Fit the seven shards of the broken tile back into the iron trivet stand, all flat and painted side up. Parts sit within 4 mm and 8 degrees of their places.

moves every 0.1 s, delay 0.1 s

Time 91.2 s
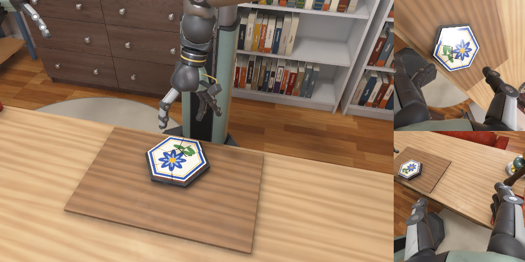C545 R378608451520565426404500474126t500425645i523574647m500574647r477574647e367596572 L491638400483595474424471442095t500557645i523398629m500444646r477397629e565547406

hold
hold
hold
hold
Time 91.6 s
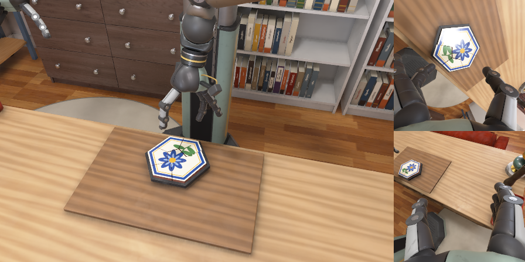C545 R378608451520565426404500474126t500425645i523574647m500574647r477574647e367596572 L491638400483595475424471442095t500557645i523398629m500444646r477397629e565547406

hold
hold
hold
hold
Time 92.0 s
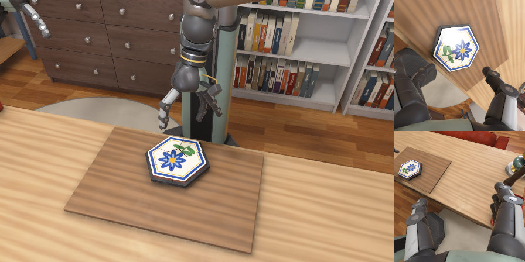C545 R378608451520565426404500474126t500425645i523574647m500574647r477574647e367596572 L491638400483595475424471442095t500557645i523398629m500444646r477397629e565547406

done
